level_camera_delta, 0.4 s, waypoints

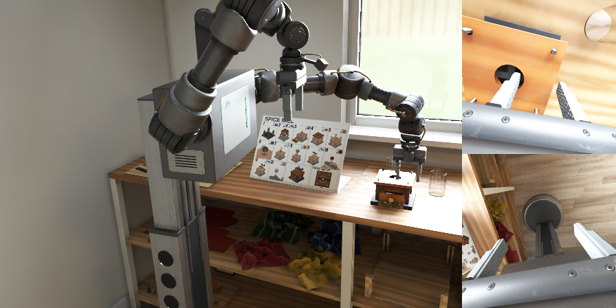R 158 287 1170, 0 100 0, -39 0 -92, 110. L 634 653 1502, 0 100 0, 89 0 -46, 60. Base. Camera 755, -2 33 95, 100 6 0

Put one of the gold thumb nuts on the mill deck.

R500500500 L487473498500496500500 B500500500
